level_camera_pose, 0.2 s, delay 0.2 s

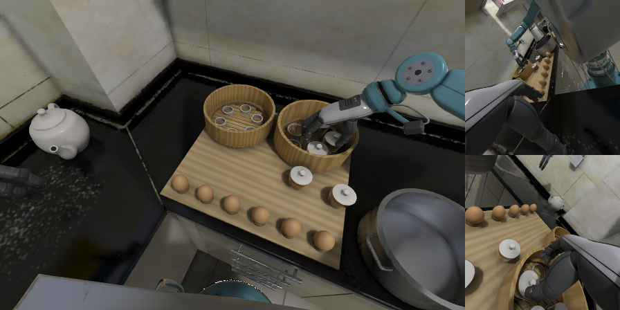R 237 414 344, 0 100 0, -97 0 23, 63, tips 15 8 125, 21 86 125, 4 86 125. L -391 323 138, 0 100 0, -97 0 -26, 96, tips 15 12 123, 21 -106 124, 4 -106 125. Base. Head 6 54. Camera 534, 0 81 58, 100 0 0
R559603336500600500403500523063t500500500i500500500m500500500 L402581284500600500403500474096t500500500i500500500m500500500 B500500500 E500500

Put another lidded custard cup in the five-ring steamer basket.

R547602321500600500410500543064
